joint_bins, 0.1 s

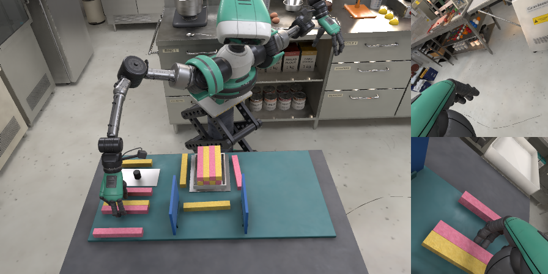R joints 52 124 -68 81 120 -43 2, 284 -756 39, -9 8 -99, 72 -69 -12, 48, tips 15 15 125, 24 78 126, 7 78 126, -10 42 57, -22 41 51. L joints 133 94 -63 133 -76 103 -139, 337 312 250, 0 0 -100, -100 0 0, 96, tips 15 12 123, 21 -106 124, 4 -106 125, -13 -107 122, -28 -104 102. Torso joints 160. Base. Camera 1005 -956 933, -58 47 -66, 66 75 -5

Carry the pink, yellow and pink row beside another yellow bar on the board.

127 126 131 122 131 116 125 201 128 126 128 128 131 128 128 131 128 128 128 127 128 128 127 128 128 128 128 128 128 128 255 128 128 128 128 128 128 128 128 128 128 128 128 128 128 128 128 128 128 128
